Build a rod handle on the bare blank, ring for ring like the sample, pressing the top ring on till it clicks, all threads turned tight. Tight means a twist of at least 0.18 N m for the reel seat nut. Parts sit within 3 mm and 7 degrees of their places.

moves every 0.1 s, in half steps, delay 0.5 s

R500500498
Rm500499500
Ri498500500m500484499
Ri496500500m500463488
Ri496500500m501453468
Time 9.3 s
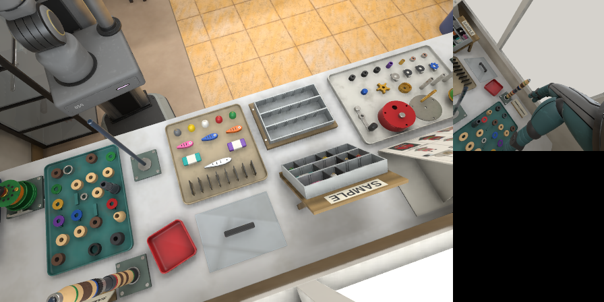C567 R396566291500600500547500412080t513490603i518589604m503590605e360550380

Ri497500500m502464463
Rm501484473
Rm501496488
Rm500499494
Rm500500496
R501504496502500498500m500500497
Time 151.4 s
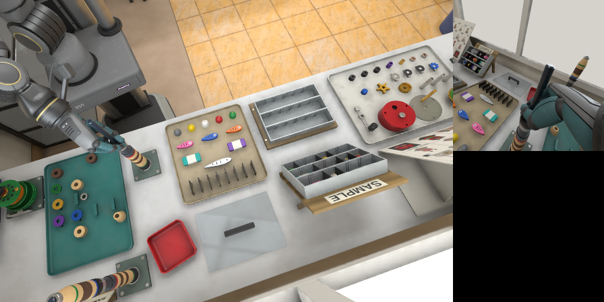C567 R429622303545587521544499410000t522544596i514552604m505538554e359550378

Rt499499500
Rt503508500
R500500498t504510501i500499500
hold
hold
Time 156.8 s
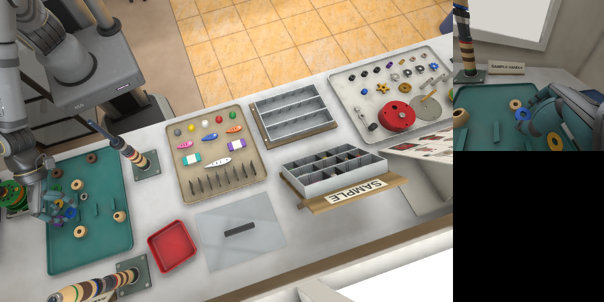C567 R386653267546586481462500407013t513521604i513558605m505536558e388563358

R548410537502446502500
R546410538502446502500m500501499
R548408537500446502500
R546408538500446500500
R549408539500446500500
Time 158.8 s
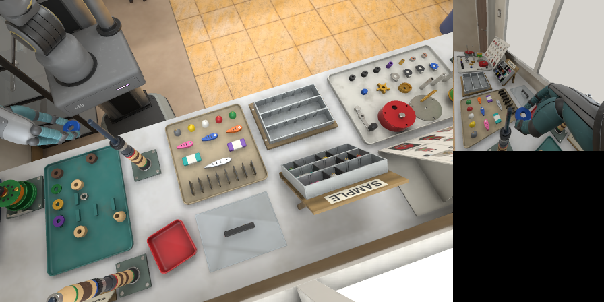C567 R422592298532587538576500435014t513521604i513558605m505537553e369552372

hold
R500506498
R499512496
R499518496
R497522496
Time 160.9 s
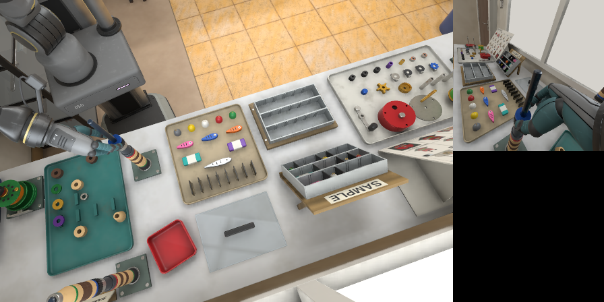C567 R427619302532586538576500436014t513521604i513557605m505537553e374553370

Rt500496500m500499505
Rm500500505
R498498498m500500505
R489496488t500499500i500501500m500500505
R477496474
R463502458500506500500
R453512448500514500500
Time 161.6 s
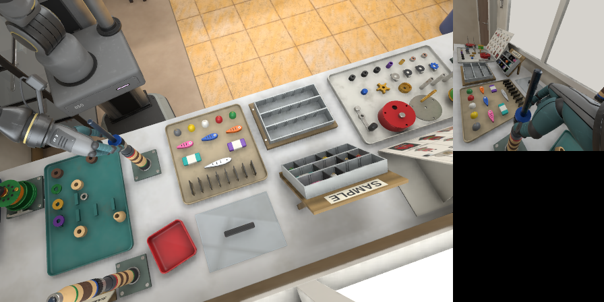C567 R427619302532586538576500436022t513515605i513563606m505537555e375553370

R443528440500526500500
R436546433500536500500
R431562428500544500500
R426570425500550500500e524520465
R424574423498552500500
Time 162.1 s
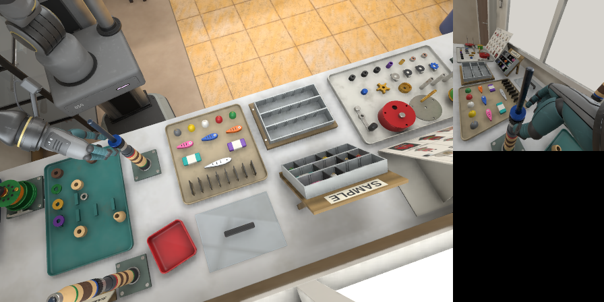C567 R424619299532587538576500435024t513514605i513565606m505537562e376554369

R421574422498554502500
R421574422498554502500
R423574421500552500500
R424576423500552500500
R424576423500552500500
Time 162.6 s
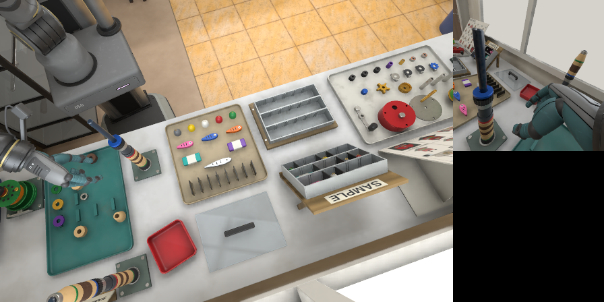C567 R413627286540586530560500420024t513514605i513565606m505537562e379557363

R424574425498552500500e518548446
R428570427498550500500
R439560439498542500500
R454544454500532500500
R472528473500520500500
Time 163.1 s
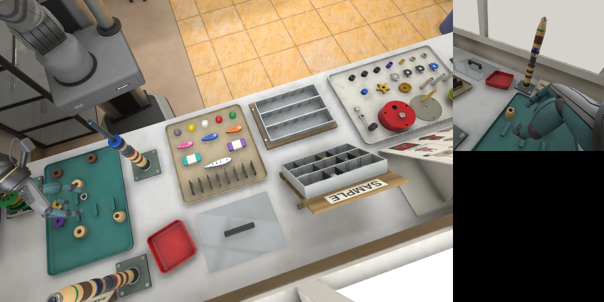C567 R398642271548586515528500404024t513514605i513565606m505537562e383563353

hold
hold
hold
hold
hold
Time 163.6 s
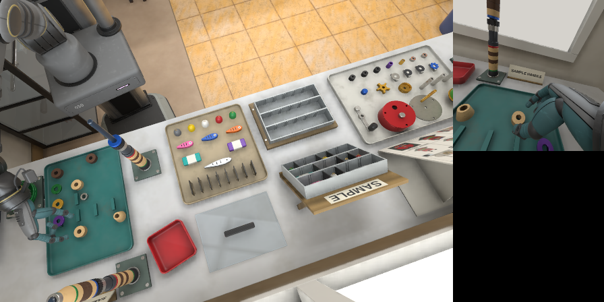C567 R386655257550586499498500400024t513514605i513565606m505537562e385572343

hold
hold
R500498500
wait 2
R506504499
R514510499
R522520498
R526528499
R522530498
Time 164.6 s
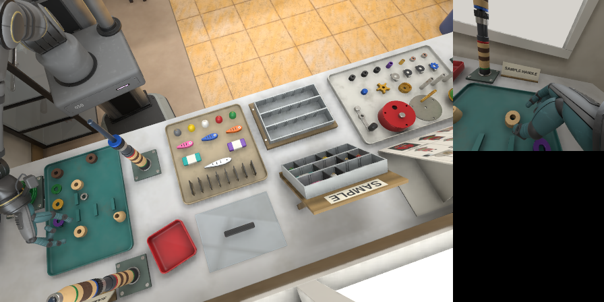C567 R384656255550586497494500400024t513514605i513565606m505537562e385573342

R514528499t500503500i500497500
R506520499t500506500i500494500
R502512498
R500506498t500505500i500494500
R500500500t500505500i500494500
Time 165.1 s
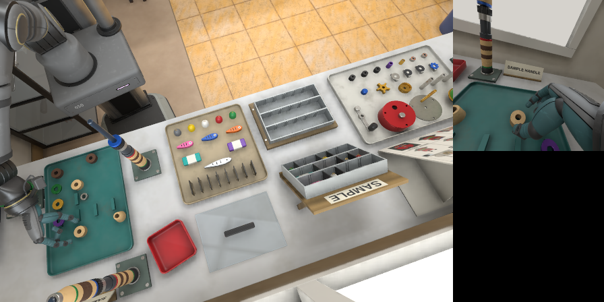C567 R387659255550586497494500400024t513514605i513565606m505537562e386574342

R500484500t500501499i500497499
R500466502t500505498i501494498m500500499
R505444507500496500500t500510497i501490497m500500497
R513428516500490500500t501512498i501490498
R526412529500478500500t501511498i501490498m500500497e491452547
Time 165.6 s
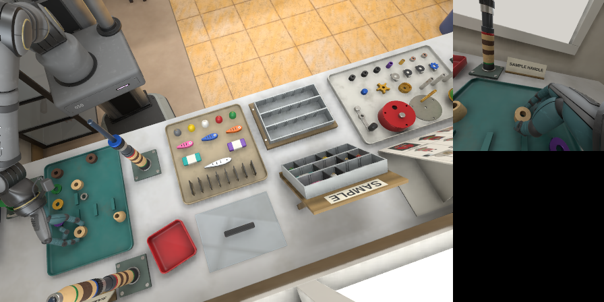C567 R389663255550586497494500400016t513519605i513559606m505537562e387576340

R537402544500468500500m500500497
R545392554500460500500
R551386561500454500500m500500497
R556382566502452500500
R556378566502450500500
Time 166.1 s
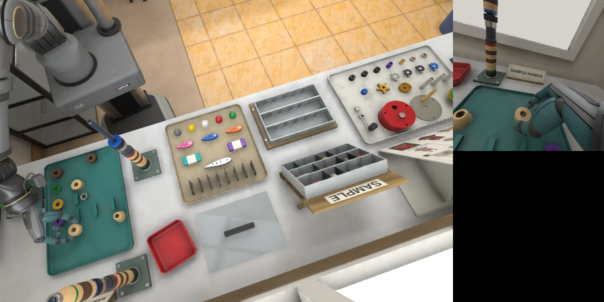C567 R390654256550586498496500400014t512520604i513558605m505537559e386572343

R556378568502450500500m500500498
R556378566500450500500e470468553
R558378566500450500500
R558378566500450500500m500501499
R558378568502450500500
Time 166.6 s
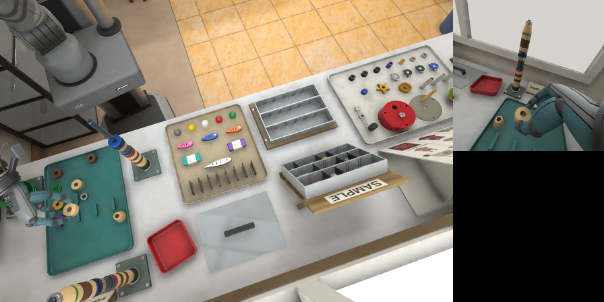C567 R399633268549587511523499403014t512521604i513558605m505537555e382561355

R556382566502452500500
R551398561502452500500
R548418556500456500500
R550442559500468500500
R556458568
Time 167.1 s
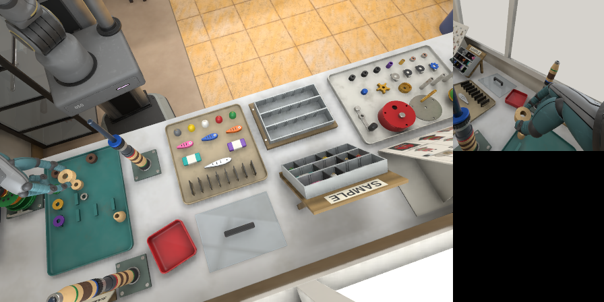C567 R410610281542587526554499416014t512521604i513558605m505537553e376555365

R554476567
R546492556
R530500537502498500500
hold
hold
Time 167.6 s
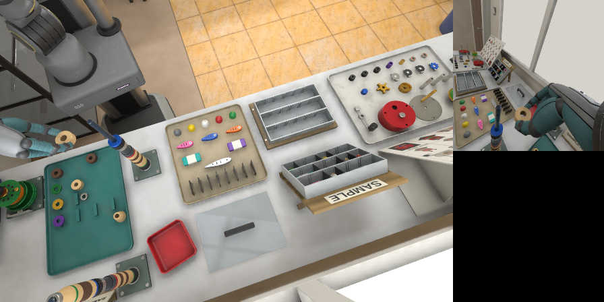C567 R420592293533587537575500434014t512521604i513558605m505538553e373553368

hold
hold
R499506496
R497512496
R497518496
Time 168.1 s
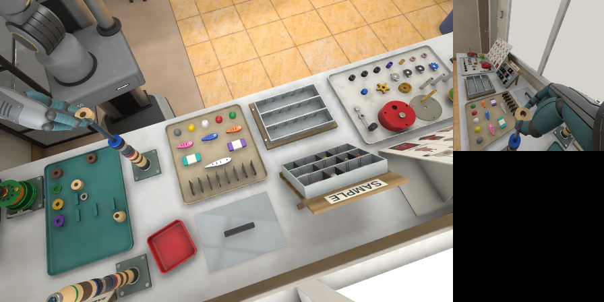C567 R427591302532587538577500436014t512521604i513558605m505538553e368551374

R497522496
R500528498
R500536498
R500558498
R500578498
R500594500
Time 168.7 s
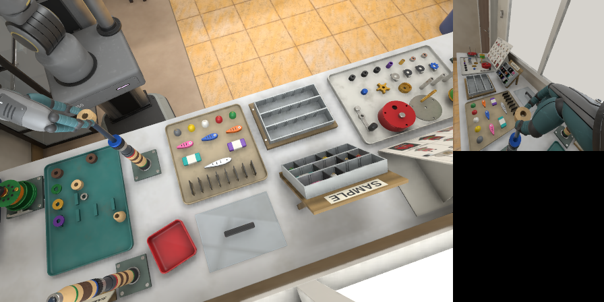C567 R427593302532587538577500436014t512521604i513558605m505538553e368551374

R500598500e527506491
R498582500e527506491
R500560498e523506493
R500536498e513504495
R500520498t501507498i501492498e508502498
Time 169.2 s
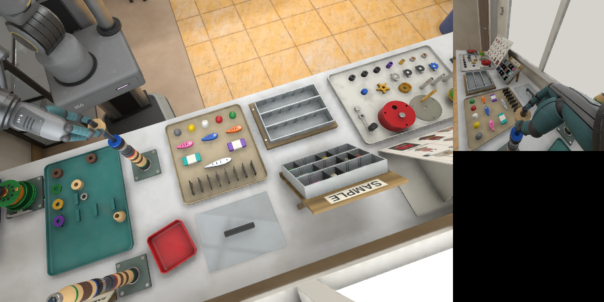C567 R427602302532587539577500436014t512521604i513558605m505538553e369551373

Rt500503500i500497500e502500502
R500502500t500499500i500501500
Rt500499500i500502500
Rt500498500i500502500
Rt500498500i500502500
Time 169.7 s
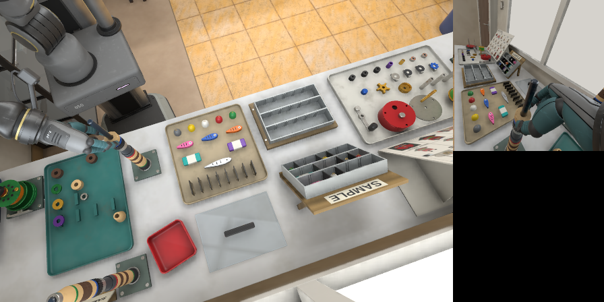C567 R427616302532587538577500436014t512521604i513558605m505538553e373553371

Rt500496500i500504500m500500501
Rm500499505
Rm500500505
R497498496m500500505
R487496486t500498500i500502500m500500505
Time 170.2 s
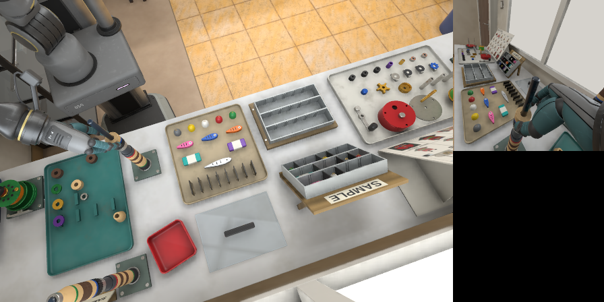C567 R427616302532587538577500436018t512518604i512560606m505538553e374553371

R475496474
R459506469500494500500
R446524472500486500500m500500501
R429554483500474500500
R416580496500464500500
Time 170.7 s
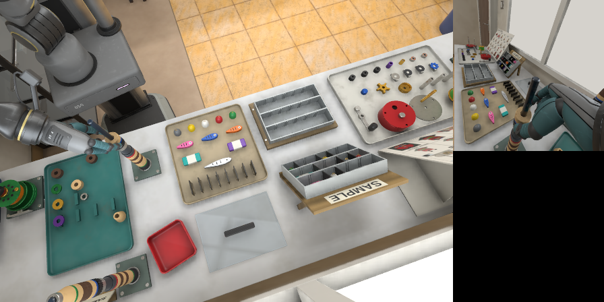C567 R427616302532587539577500436023t512515604i512564606m505537559e374553371

R407600506500456500500
R402608511500452500500e531550418
R401612514500450500500
R401614514500450500500
R401612514500450500500
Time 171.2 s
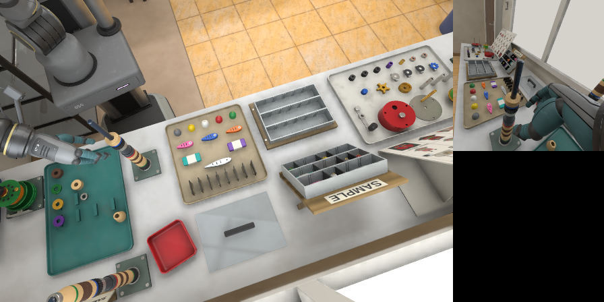C567 R417620298529587541582500442025t512513604i512565605m505537562e377555366

R405608513500452500500
R421588512500460500500
R443566509500470500500
R467538507500482500500
hold
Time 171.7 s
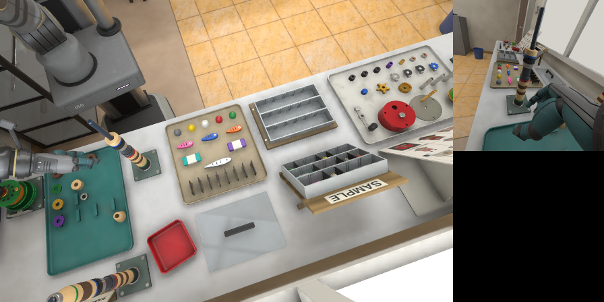C567 R398641300514587548596500471025t512513604i512565605m505537562e382564351

hold
hold
hold
R499504504
R500510512
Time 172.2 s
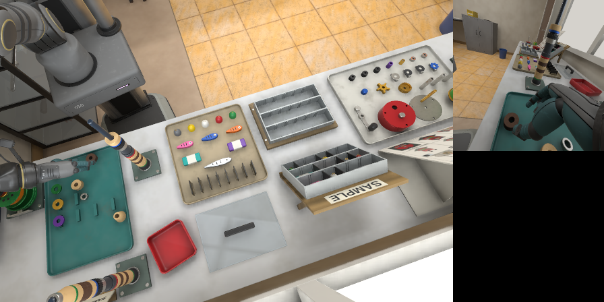C567 R385656302504587550600500493025t512513604i512565605m505537562e381574339

R500520520e511502502
R501528524
R500530520
R501528514t500503500i500497500
R501520506t500505500i500494500
R500512502
Rt500505500i500494500
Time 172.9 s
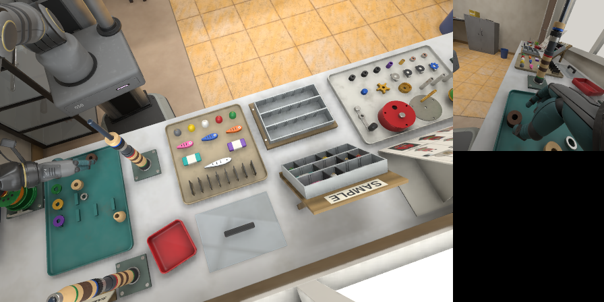C567 R385658304503587550600500494025t512513604i512565605m505537562e382574338

R500500500i500494500
R500486500t500504500i500494500
R502466500t501502500i501497499
R508440498500504500500t501506499i501493498m500500499
R516418497500510500500t501510498i502490497m500500497
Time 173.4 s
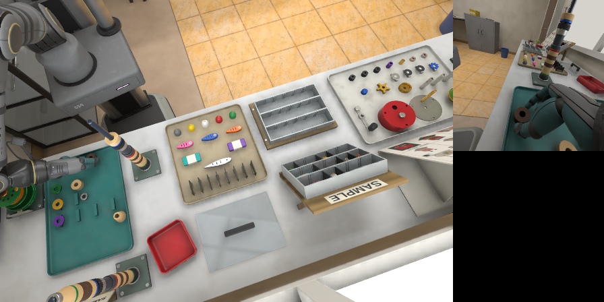C567 R385662306503587550600500494019t512517604i512561606m505537562e383576338

R528400497500518500500t501511497e493446556
R540386496500526500500t501512497i502489497m500500497e491440569
R550376496500532500500i500494498m500500497
R556370495502536500500i500496499
R558366495502536498500t499496503i499504503m500500505
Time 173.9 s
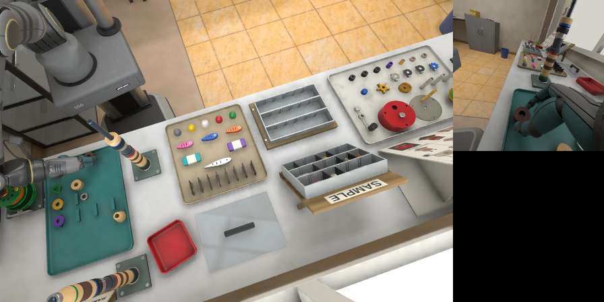C567 R386659306503587550600500494016t513519605i513557605m505537562e383574339

R558366495502536498500t499497502
R556368495500536498500t499499502i499502502
R540404496t500504501i500497501
R524442497502516498500i500496500
Rt500505500i501495500
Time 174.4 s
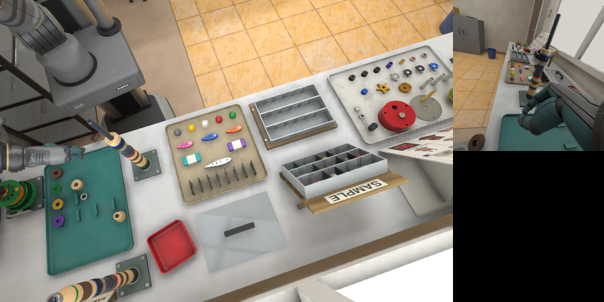C567 R393638305511587548597501477000t514531602i514545602m506537557e380562353

Rt500506500i501495500
Rt500506500
R500500500500500500500t500504498i501495498m500500499
Rt500507498i501493498m500500498
Rt500505499i500496499m500500497
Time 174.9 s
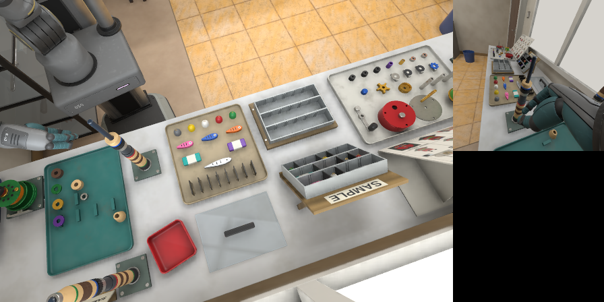C567 R403616305521587545591500458000t513530605i513547606m506537563e372554366

Rt500505499
hold
Ri501498499
hold
hold
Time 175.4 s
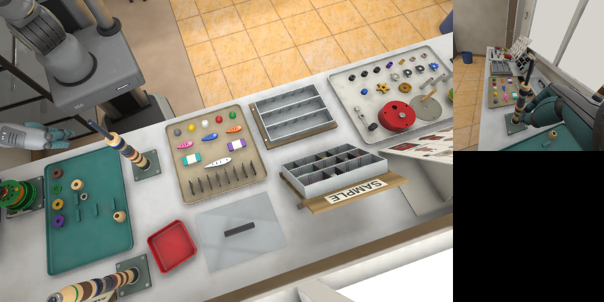C567 R403615305522587545590500457000t513533605i515542605m506537562e372553367

Rt500502499i499501500m500500501
Ri499501500m500500502
Ri500501500
Rt500504499
hold
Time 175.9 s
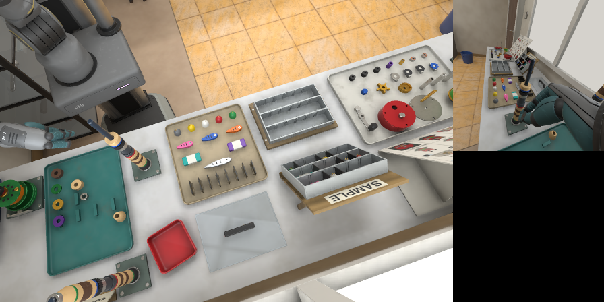C567 R403615305522587545590500457000t512534605i515542605m506537560e372553367

hold
hold
hold
hold
hold
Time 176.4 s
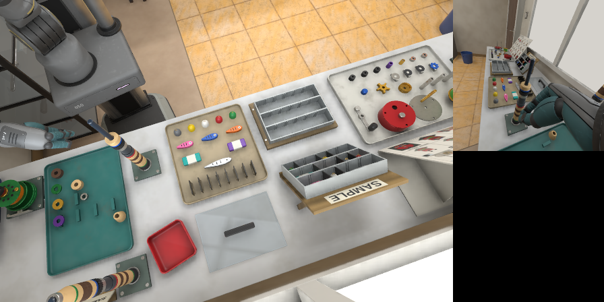C567 R403615305522587545590500457000t512533605i515542605m506537562e372553367

hold
hold
hold
hold
hold
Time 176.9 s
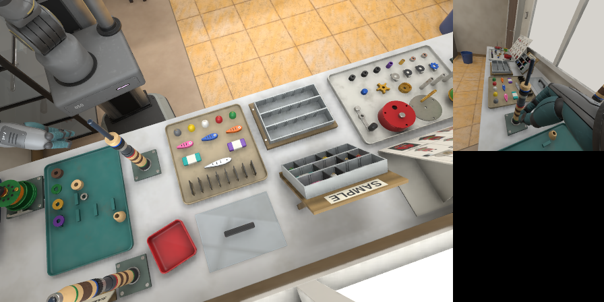C567 R403615305522587545590500457000t512533605i515542605m506537562e372553367

hold
hold
hold
hold
hold
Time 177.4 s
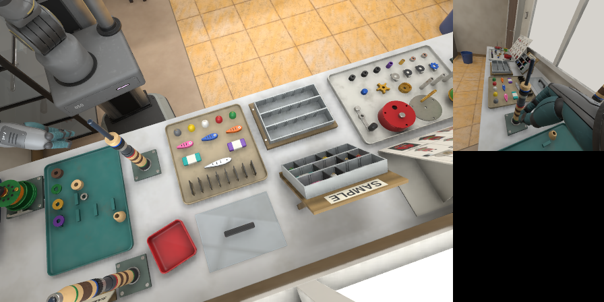C567 R403615305522587545590500457000t512533605i515542605m506537562e372553367

hold
hold
hold
hold
Rt500504498i500500499
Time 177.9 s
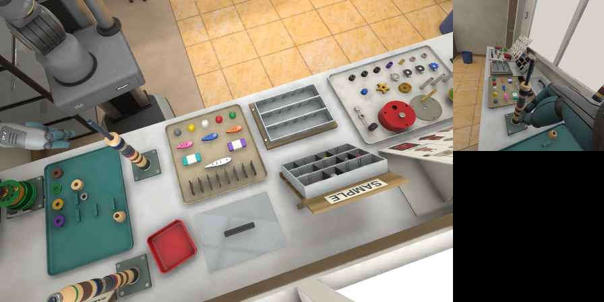C567 R403615305522587545590500457000t512533605i515542605m506537562e372553367

hold
Rm500500499
hold
Rt501505499i501499500
Rm500500499
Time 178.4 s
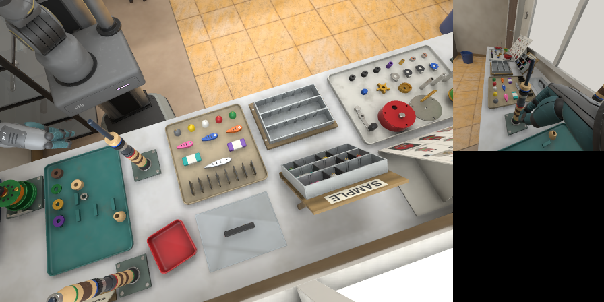C567 R403615305522587545590500457000t512533605i515542605m506537562e372553367

Rt501506498i501498499
Rm500500498
Rm500500498
R502498508500498500500t500501499i500500499
R507496523500496500500t499489501i498511502m500500501
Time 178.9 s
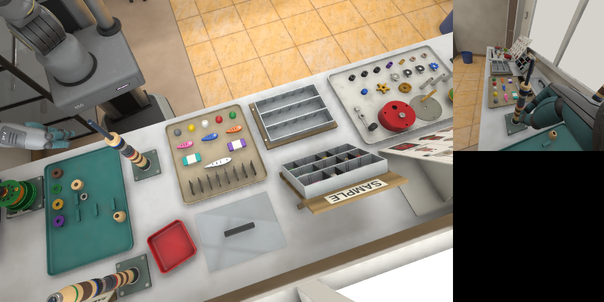C567 R403615305522587545590500457000t512533605i515542605m506537561e372553367

R517494554498492500500t500478501i499522501m500500503
R530490588496488501500t500477500i498523500m500500504
R541490614494484501500
R550492631494480501500t500493499i499506499
R559500633494480501500
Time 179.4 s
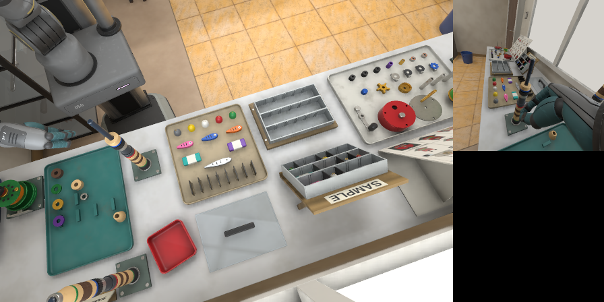C567 R403615305522587545590500457000t512535604i516544605m506537559e372553367

R569506631494480501500
R578514625494484501500
R587522619496484501500t501501501
R594530612496486501500i500499500
R597536609496488501500
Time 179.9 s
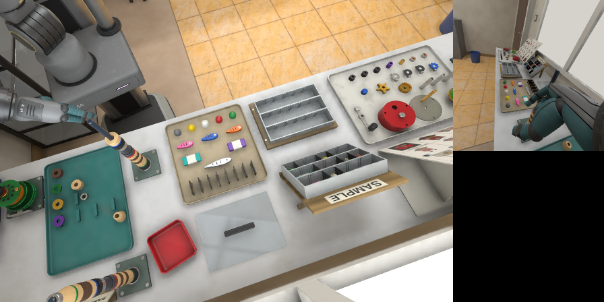C567 R409614321518588544593499464028t512511604i513568606m506537562e357550378

R601538606496490501500t500501500
R600540605498490500500
R600540603498490498500
R600544603498490498500i499500500
R599548601498490498500
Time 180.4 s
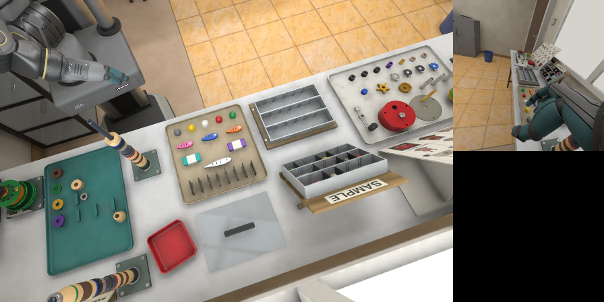C567 R424617345511590543597499475028t513511605i513568606m506537563e344551385

R599556599496490501500
R594566595496490501500
R592574592496490501500
R587586587498490498500
R583596581498490498500
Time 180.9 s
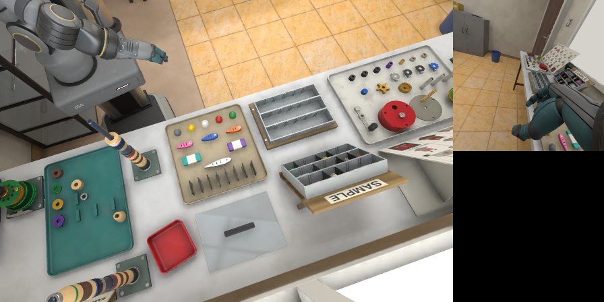C567 R443624365508591541598499483027t513512605i513567606m506537563e351550383

R576606575498490498500
R570614566496492501500
R563622559496492501500e621558515
R557628552498492500500e618570519
R550634545498492498500
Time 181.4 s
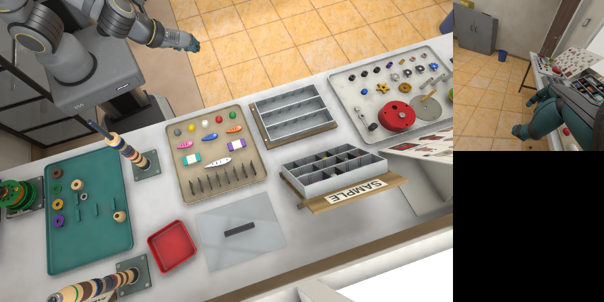C567 R461637384504592539599500490027t513512605i512567606m506537563e370551382

R547638540498492498500
R544640536498494498500
R542640535496492499500
R539642533
R539642533496492499500
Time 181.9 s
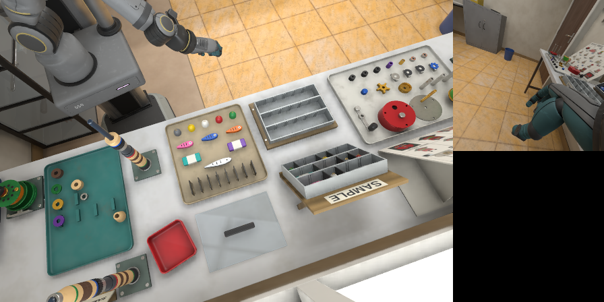C567 R474659398501593538600500496027t513512605i512567606m506537563e394560384

R539640533498492498500
R541638533498492498500
R534622528498494498500
R527596521
R516564511
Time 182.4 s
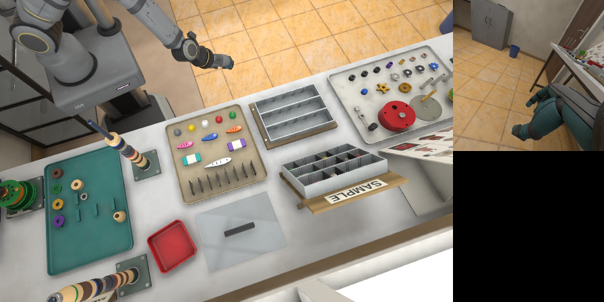C567 R483685406499593536600501502027t513512605i512567606m506537563e413578390

R511534504500498498500
hold
hold
R500500498500500498500
hold
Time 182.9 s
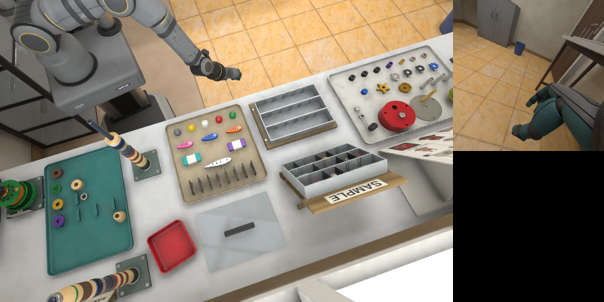C567 R489710413497594535600501506027t513512605i512567606m506537563e422601394

hold
hold
R500498500
B501502500
B502507500
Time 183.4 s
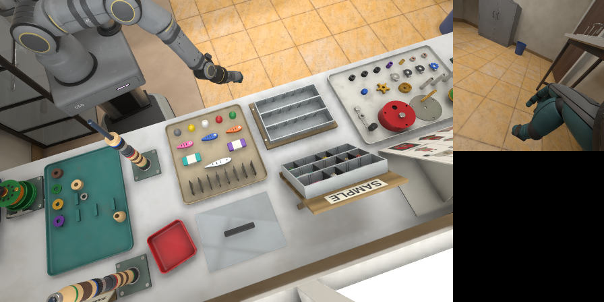C567 R491714414497594534600500507027t513512605i512567606m506537563e423606394

B504515500
B506523500
B508531500
B510538500
B512544500
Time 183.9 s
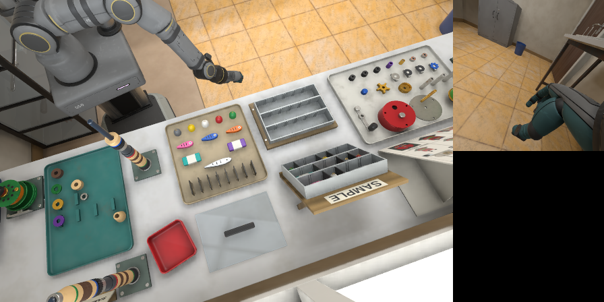C567 R491714414498594534600500507027t513512605i512567606m506537563e423606395

B514550500
B516556500
B517561500
B518565500
R500498498 B519569500
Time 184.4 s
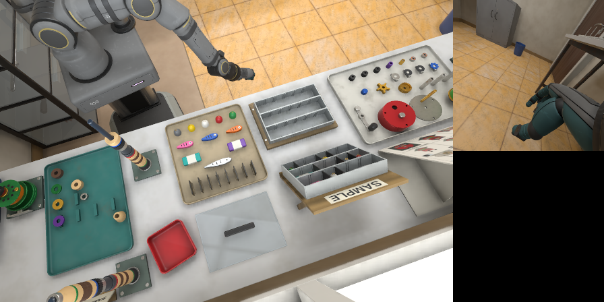C567 R506714417498594534600500507027t513512605i512567606m506537563e436606398

B520572500
B520573500
B520574500
B520574500
B520574500
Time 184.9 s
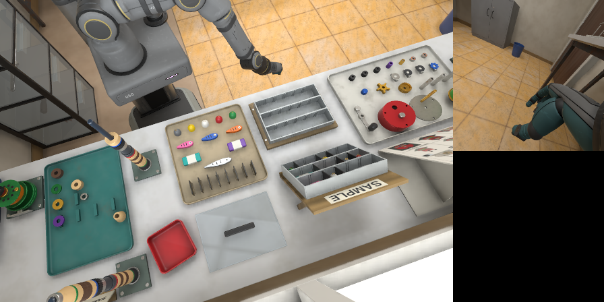C567 R536714424498594534600500507027t513512605i512567606m506537563e465606404

B520572500
B519569500
B518566500
B517562500
B516558500
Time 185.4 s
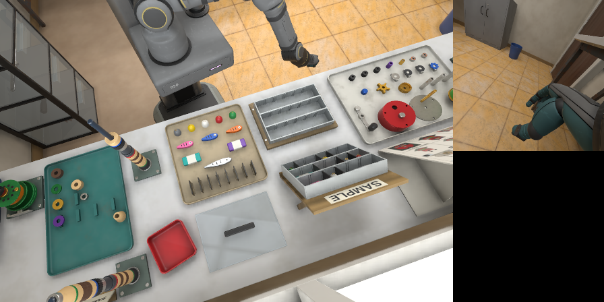C567 R574715433497594534600500507027t513512605i512567606m506537563e502606413

B515552500
B513546500
B511539500
B509532500
B507525500
